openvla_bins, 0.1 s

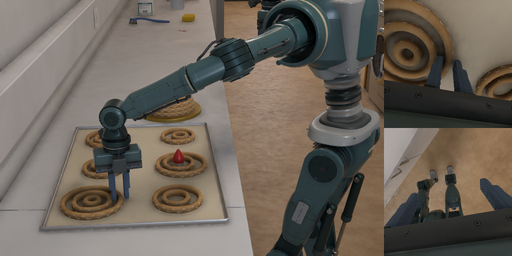R 273 -296 2001, 1 93 37, 57 -31 76, 110. L -177 162 1403, 2 93 37, 97 -11 23, 20. Base. Camera 689, -1 -93 -37

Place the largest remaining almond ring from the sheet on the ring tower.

128 128 128 128 128 128 255 128 129 129 128 128 128 46 128 128 128
